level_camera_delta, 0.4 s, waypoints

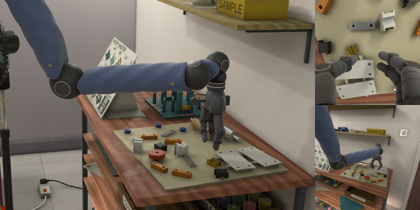R 208 626 1608, 1 100 0, -22 0 98, 50, tips 0 -37 177, 15 36 178, -15 35 178. Base. Camera 1464, 1 30 95, 100 -4 0

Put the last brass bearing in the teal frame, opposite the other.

R503516447500449501501i500500500m500500500 B500500500
